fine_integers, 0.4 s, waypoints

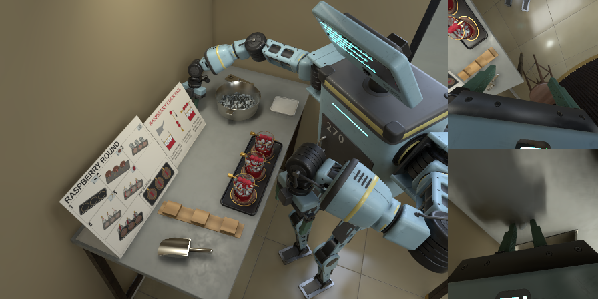R 401 -692 874, 22 14 -97, -55 83 -1, 29. L 439 177 1188, 0 0 -100, 1 100 0, 110. Base. Camera 820 538 1970, -30 -61 -74, -90 43 1
40071,-69230,87445,-8357,27638,971,2860,43876,17711,118800,97,31367,-47,10964,0,0,0

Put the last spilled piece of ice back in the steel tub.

39969,-69265,87433,-8358,27641,972,2649,43886,17701,118799,84,31375,-57,10964,-20,12,-4
